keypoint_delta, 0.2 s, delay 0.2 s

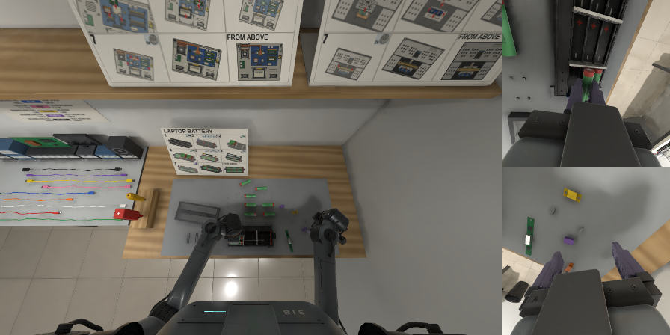R 314 860 42, 0 100 0, 70 0 71, 94. L -76 900 -22, 0 97 -24, 0 -24 -97, 17. Base. Head 0 69. Camera 947, 0 93 36, 100 0 0

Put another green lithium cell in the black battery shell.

R500500500 L500513500501504516501495483 B500500500 E500500
